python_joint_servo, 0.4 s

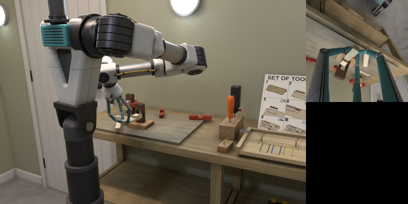R joints 76 12 -112 141 44 -98 34, 320 84 84, 36 5 -93, -14 99 0, 12, tips 0 -26 199, 2 5 199, -5 4 198. Torso joints 496. Base. Camera -573 -801 505, 76 60 -26, 61 -79 -3
arm.servo_j([1.318, 0.202, -1.961, 2.454, 0.769, -1.716, 0.596])
arm.gripper.move(0.012)
arm.move_thumb(0.000, -0.026, 0.199)
arm.move_index(0.002, 0.005, 0.199)
arm.move_middle(-0.005, 0.004, 0.198)
torso.move(0.496)
base.move(0.000, 0.000, 0.000)

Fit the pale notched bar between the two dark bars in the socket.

arm.servo_j([1.317, 0.207, -1.965, 2.433, 0.759, -1.692, 0.569])
arm.gripper.move(0.034)
arm.move_thumb(0.000, 0.005, 0.188)
arm.move_index(-0.030, -0.017, 0.178)
arm.move_middle(0.027, -0.016, 0.178)
